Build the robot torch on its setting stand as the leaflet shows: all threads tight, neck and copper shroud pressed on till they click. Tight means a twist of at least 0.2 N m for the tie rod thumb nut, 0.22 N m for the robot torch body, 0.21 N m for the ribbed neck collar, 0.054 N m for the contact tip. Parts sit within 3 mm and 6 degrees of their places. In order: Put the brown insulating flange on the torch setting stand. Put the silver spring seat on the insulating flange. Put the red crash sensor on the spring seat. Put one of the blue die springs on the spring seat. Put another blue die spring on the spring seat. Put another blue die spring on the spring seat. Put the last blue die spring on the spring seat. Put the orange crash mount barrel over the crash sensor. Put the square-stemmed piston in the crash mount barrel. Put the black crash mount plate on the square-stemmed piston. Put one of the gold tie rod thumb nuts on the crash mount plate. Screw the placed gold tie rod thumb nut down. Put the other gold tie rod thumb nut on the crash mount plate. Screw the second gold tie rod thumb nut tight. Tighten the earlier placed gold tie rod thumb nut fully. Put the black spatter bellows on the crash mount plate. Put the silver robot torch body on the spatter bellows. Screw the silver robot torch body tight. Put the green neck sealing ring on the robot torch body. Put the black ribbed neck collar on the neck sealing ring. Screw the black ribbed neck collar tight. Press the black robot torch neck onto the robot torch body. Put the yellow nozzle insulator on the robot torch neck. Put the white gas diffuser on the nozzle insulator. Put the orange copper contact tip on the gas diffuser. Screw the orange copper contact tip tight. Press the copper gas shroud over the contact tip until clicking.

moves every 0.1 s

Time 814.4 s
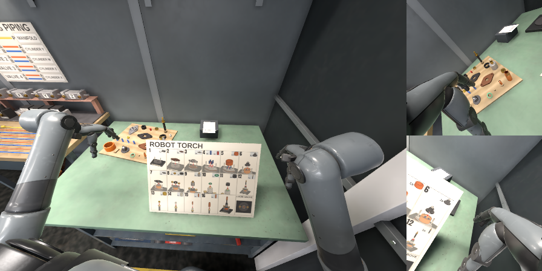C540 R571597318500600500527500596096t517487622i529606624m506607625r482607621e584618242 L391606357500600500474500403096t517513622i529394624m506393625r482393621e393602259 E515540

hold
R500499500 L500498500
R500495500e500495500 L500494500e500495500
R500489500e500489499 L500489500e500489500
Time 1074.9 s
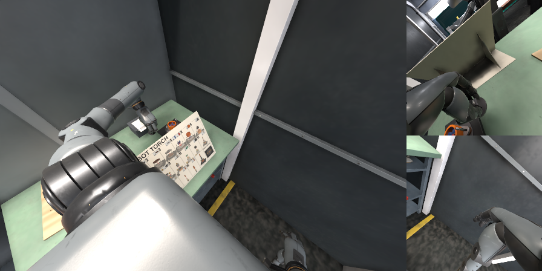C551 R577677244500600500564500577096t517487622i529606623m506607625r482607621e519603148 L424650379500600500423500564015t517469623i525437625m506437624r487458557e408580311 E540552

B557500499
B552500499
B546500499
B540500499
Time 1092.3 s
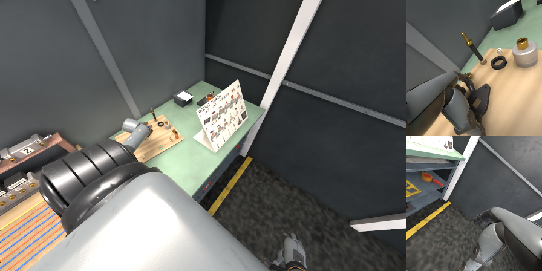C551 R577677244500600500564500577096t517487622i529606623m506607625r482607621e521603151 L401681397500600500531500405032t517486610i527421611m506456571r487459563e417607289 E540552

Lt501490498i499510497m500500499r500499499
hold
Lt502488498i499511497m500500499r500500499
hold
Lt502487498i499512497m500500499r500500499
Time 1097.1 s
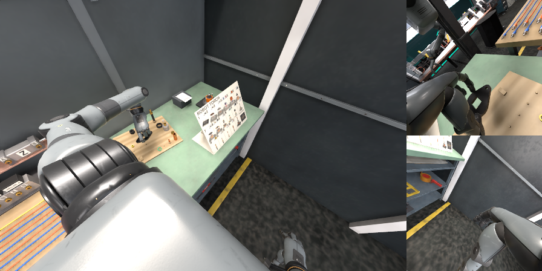C551 R577677244501600501564499577096t517487622i529606623m506607625r482607621e522603152 L418652369500600500457500590031t516485611i527421612m506455564r486457556e406574311 E540552

B535500500
B541500500
B547500501
B552500501
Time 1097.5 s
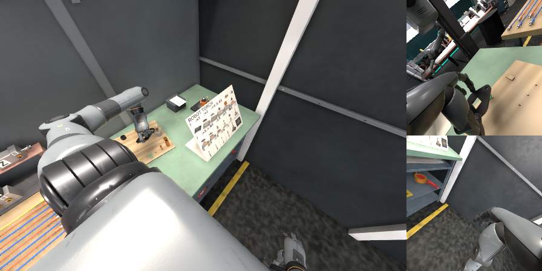C551 R577677244500600500564499577096t517487622i529606623m506607625r482607621e521603151 L418652368500600500457500590031t516485611i527421612m506455564r486457556e405574311 E540552

B556500501
B560500501
Lt508474491i498526489 B564500501
B567500501
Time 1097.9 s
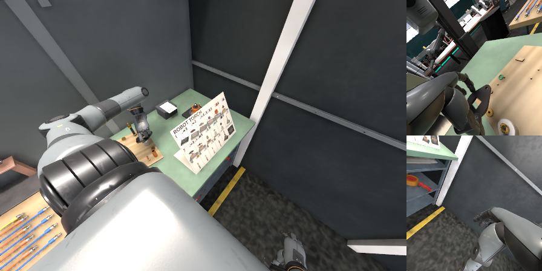C551 R577677244500600500564500577096t517487622i529606623m506607625r482607621e521603151 L418652368500600500457500590031t516485611i527421612m506455564r486457556e405574311 E540552

B570500500
B571500500
B572500501
B571500501
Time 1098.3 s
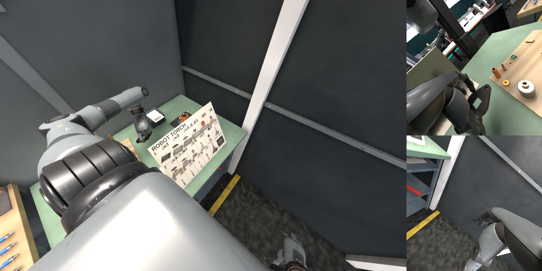C551 R577677244500600500564500577096t517487622i529606623m506607625r482607621e521603151 L417652368500600500457500590031t517486611i527421612m506455564r486457556e405574310 E540552

B571500501
B570500501
B567500501
B564500501
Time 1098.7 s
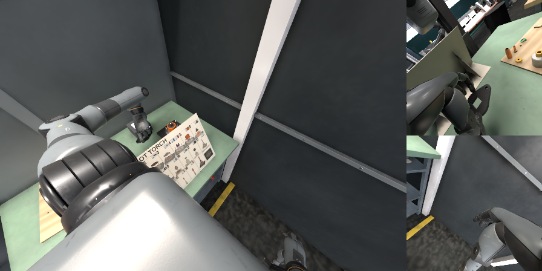C551 R577678244500600500564500577096t517487622i529606623m506607625r482607621e521603151 L417652368500600500457500590031t517486611i527421612m506455564r486457556e405574310 E540552

B561500501
B557500501
B552500500
B546500500
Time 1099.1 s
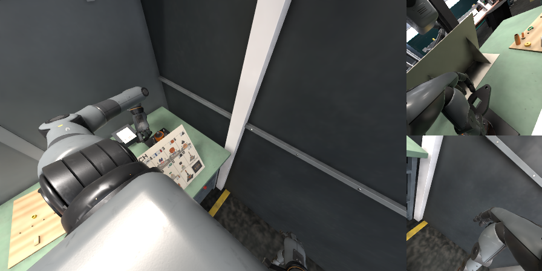C551 R577678244500600500564500577096t517487622i529606623m506607625r482607621e521603151 L417652368500600500457500590031t517486611i527421612m506455564r486457556e405574310 E540552

B540500500
B535500501
B528500500
B521500500
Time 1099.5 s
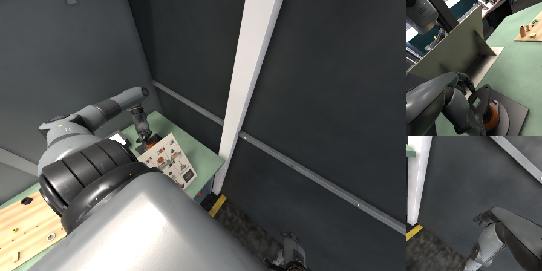C551 R577678244500600500564500577096t517487622i529606623m506607625r482607621e521603150 L417652368500600500457500590031t517486611i527421612m506455564r486457556e404574310 E540552

B514500500
B507500500
hold
hold
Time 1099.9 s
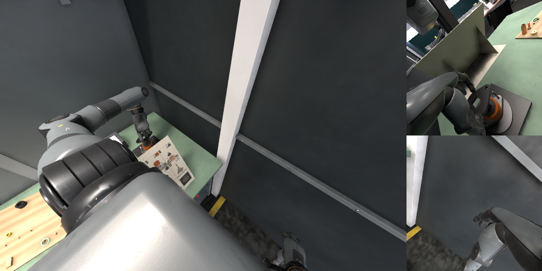C551 R577678244500600500564500577096t517487622i529606623m506607625r482607621e521603151 L417652368500600500457500590031t517486611i527421612m506455564r486457556e405574310 E540552

L501502498
L504505498
L504507499
L502506499500501500500
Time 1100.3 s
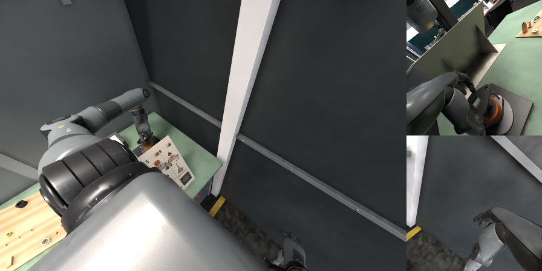C551 R577677244500600500564500577096t517487622i529606623m506607625r482607621e521603151 L418654368500600500457500590031t517486611i527421612m506455564r486457556e405575310 E540552

L500503499
hold
hold
hold
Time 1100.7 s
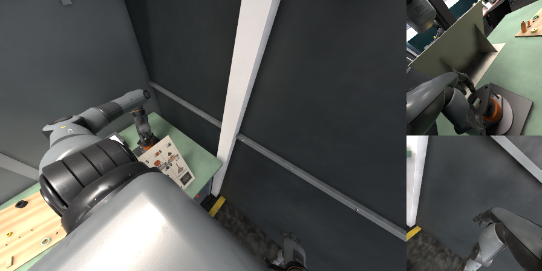C551 R577677244500600500564500577096t517487622i529606623m506607625r482607621e521603151 L419655368500600500458500591031t517486611i527421612m506455564r486457556e406576311 E540552

hold
L499504499499499501500
L498508498498498501500
L498508498498498501500
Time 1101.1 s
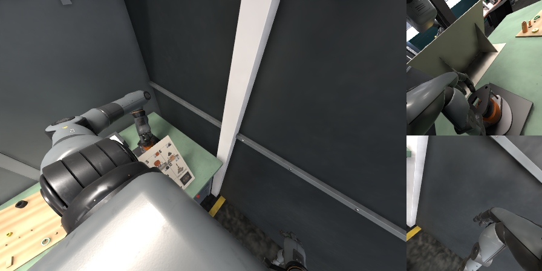C551 R577677244500600500564500577096t517487622i529606623m506607625r482607621e521603151 L418657367500600498457501590031t517486611i527421612m506455564r486457556e407577311 E540552

L498505499499498501500
L500502499
hold
hold
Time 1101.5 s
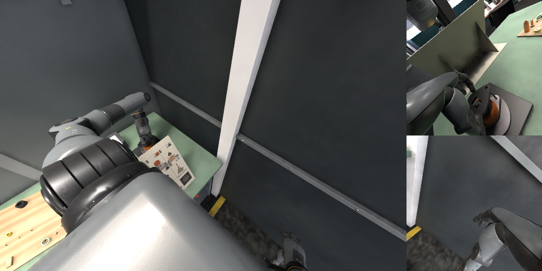C551 R577677244500600500564500577096t517487622i529606623m506607625r482607621e521603151 L418658367499600497455502589031t517486611i527421612m506455564r486457556e407578311 E540552

L500499500
hold
L500501500
L500503500
L500504500
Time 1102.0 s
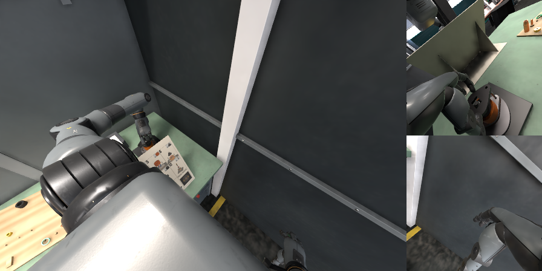C551 R577677244500600500564500577096t517487622i529606623m506607625r482607621e521603151 L418659367499600497455502589031t517486611i527421612m506455564r486457556e408578311 E540552

L500503500
L500503499
L500504499
L500504500
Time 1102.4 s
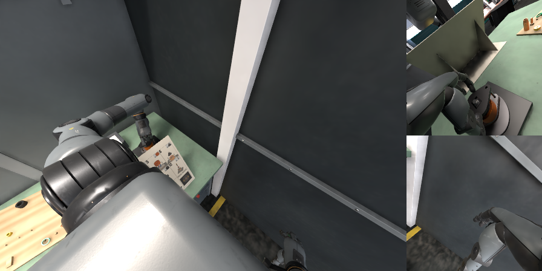C551 R577677244500600500564500577096t517487622i529606623m506607625r482607621e521603151 L418661367499600497455502589031t517486611i527421612m506455564r486457556e408579312 E540552

L500503500
L500503500
L500503499
L501504499
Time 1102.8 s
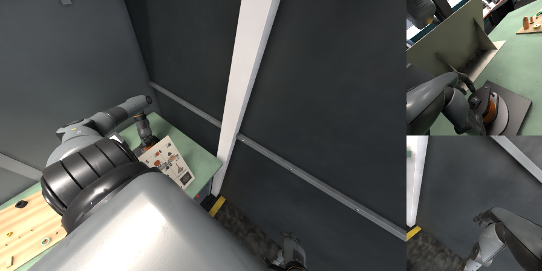C551 R577677244500600500564500577096t517487622i529606623m506607625r482607621e521603151 L418663367499600497455502589031t517486611i527421612m506455564r486457556e409580312 E540552

L500504500
L500504500
L500503500
hold
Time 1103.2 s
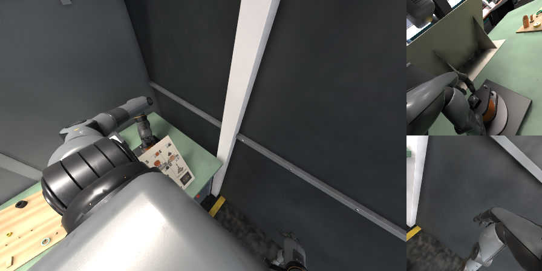C551 R577677244500600500564500577096t517487622i529606623m506607625r482607621e521603151 L417665367499600497455502589031t518485611i527421612m506455564r486457556e410582313 E540552

hold
L500501499t503486497i499514496
Lt500499500i500500501
Lt500501502i500499502
Lt500502503i500498503
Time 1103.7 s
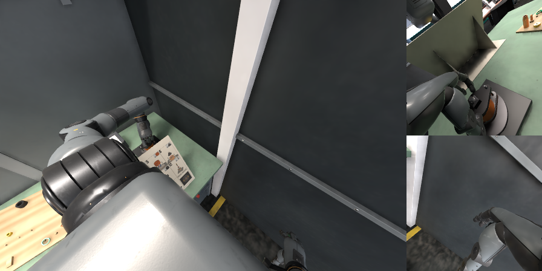C551 R577678244500600500564500577096t517487622i529606623m506607625r482607621e521603151 L417665367499600498455502589032t518486612i527420613m506455564r486457556e410582313 E540552

Lt500502504i500497504
Li500498503
Li500499502
Lt500500502i500499501
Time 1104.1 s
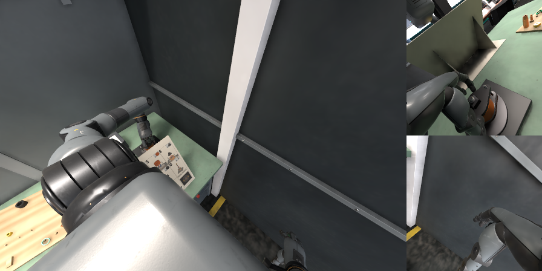C551 R577677244500600500564500577096t517487622i529606623m506607625r482607621e521603151 L417665367499600497455502589037t517489615i527417617m506455564r486457556e410582312 E540552

L500498500
L500494500
L500490500i500501500
L500486500t500500499m500501502r500501502
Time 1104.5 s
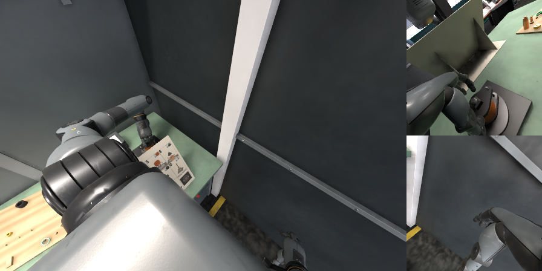C551 R577677244500600500564500577096t517487622i529606623m506607625r482607621e521603151 L417662367499600498455502589036t517489617i527417617m506455564r486457556e409580312 E540552

L500482499t500502499i500499500m500501505r500502506
L501477500i500499500m500500506r500503506
L500480500m500500506r500502506
L500490500t500501500m500500506r500500505
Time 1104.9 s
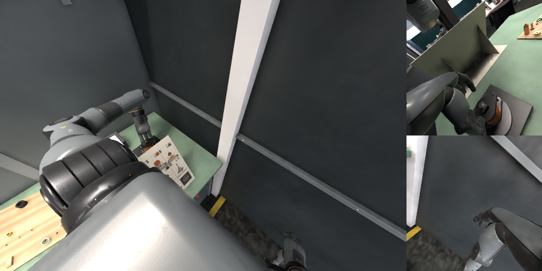C551 R577678244500600500564500577096t517487622i529606623m506607625r482607621e521603151 L417654367499600498455501589038t517491616i527416617m506456571r487460564e406576311 E540552

hold
Lt500501500m500500503r500500502
hold
Li500499501
Lt500505504i501494505
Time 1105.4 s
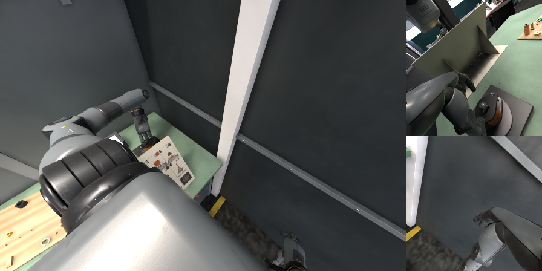C551 R577677244500600500564500577096t517487622i529606623m506607625r482607621e521603151 L418654367499600497455502589039t517491616i527416617m506456575r487460566e406576311 E540552

Lt500512507i501486507
Lt500517506i502484505
Lt500515502i501488501
Lt500508500i500493500
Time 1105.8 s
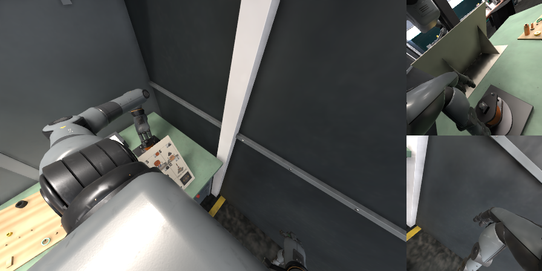C551 R577677244500600500564500577096t517487622i529606623m506607625r482607621e521603151 L418654367499600497455502589065t517509623i529398624m506456575r487460566e406576311 E540552

Lt500504499
hold
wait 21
L500496500t500495501i500503501
L500493500t500487502i499512502
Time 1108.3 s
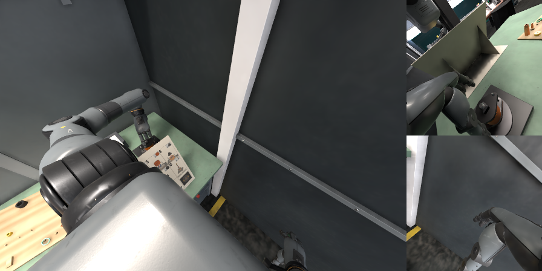C551 R577677244500600500564500577096t517487622i529606623m506607625r482607621e521603151 L418653367499600497455502589069t517511622i529395624m506456575r487460566e405575311 E540552

L500493500t500483501i498516501
L500494499t500486500i499513500
L500496500t500488500i499510500
Lt500487500i499511500
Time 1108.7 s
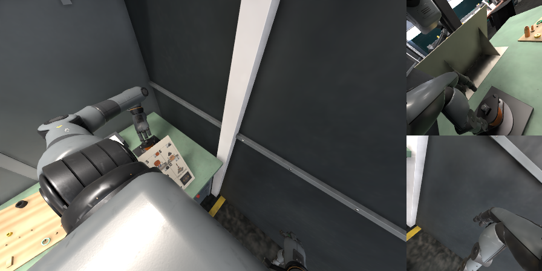C551 R577677244500600500564500577096t517487622i529606623m506607625r482607621e521603151 L418651367499600497455502589042t517493623i527413625m506456575r487460566e404574310 E540552

Li499512500
Lt500495500i499511500
Li500505500
Li500504500
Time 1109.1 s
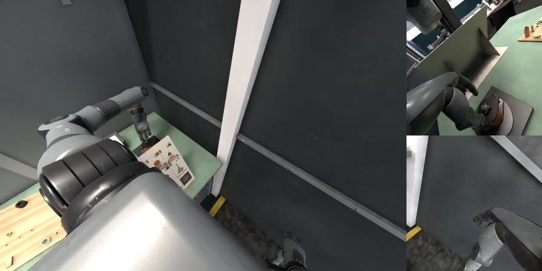C551 R577677244500600500564500577096t517487622i529606623m506607625r482607621e521603151 L418651367499600497455502589026t517484623i526427625m506456575r487460566e405574310 E540552

Lt500498500
Lt500496500
Li500504499
Lt500499500i500499500 B496500500
Lt500499500i500499500 B488500500
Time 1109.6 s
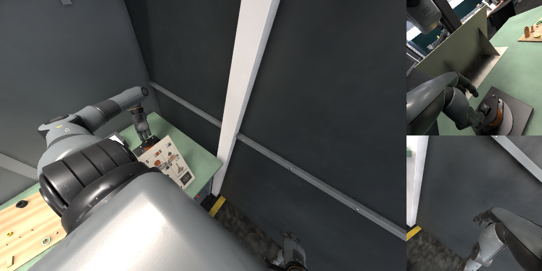C551 R577678243500600500564500577096t517487622i529606623m506607625r482607621e521603151 L417651367499600497455502589022t517480624i526429625m506456575r487460566e404574310 E540552

B479500500
B471500500
B463500500
B455500500
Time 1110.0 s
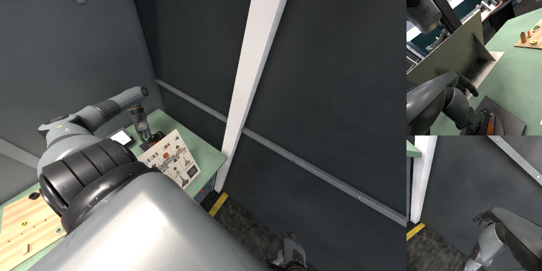C551 R577678244500600500564500577096t517487622i529606623m506607625r482607621e523603153 L417651367499600497455502589021t517480624i526428625m506456575r487460566e406574312 E540552

B449500500
B444500500
B438500500
B434500500
